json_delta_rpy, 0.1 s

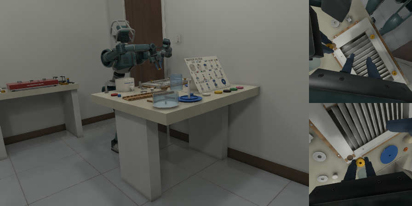R 481 27 918, 25 19 -95, 37 89 27, 24. L 422 132 960, -18 -24 -95, -58 81 -9, 36. Base. Camera 1787 -1557 1055, -64 73 -22, 76 65 -6

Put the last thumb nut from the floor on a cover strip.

{"right": {"position": {"x": 7.0, "y": 7.9, "z": -12.5}, "rotation": {"roll": -2.3, "pitch": 2.4, "yaw": 2.1}, "grip": 0.00}, "left": {"position": {"x": -4.6, "y": 14.2, "z": -10.6}, "rotation": {"roll": 3.1, "pitch": -2.6, "yaw": -0.1}}}
